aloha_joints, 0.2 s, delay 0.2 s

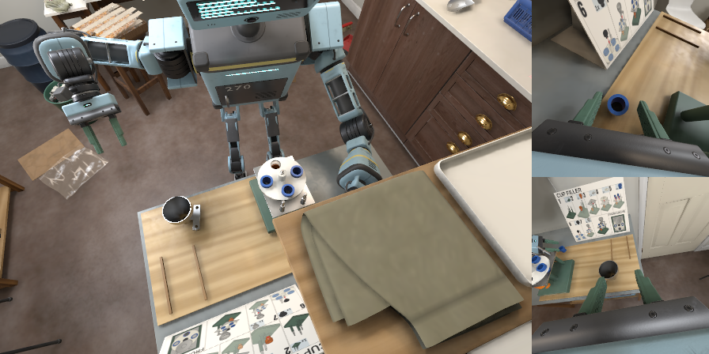R joints 111 108 -52 134 -80 64 18, 397 -412 337, 73 18 -66, 25 -97 0, 50. L joints 81 19 -38 67 -111 66 -38, 697 104 69, 37 -62 -69, -87 -50 -2, 62. Torso joints 397. Base. Camera 849 -69 900, -46 7 -89, 17 99 0
[1.415, 0.339, -0.670, 1.176, -1.938, 1.151, -0.660, 0.56, 1.929, 1.877, -0.902, 2.341, -1.394, 1.119, 0.313, 0.46, 0.397, 0.000, 0.000, 0.000]

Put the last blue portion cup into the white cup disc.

[1.406, 0.314, -0.679, 1.124, -1.941, 1.115, -0.696, 0.56, 1.929, 1.877, -0.902, 2.341, -1.393, 1.118, 0.313, 0.46, 0.397, 0.000, 0.000, 0.000]
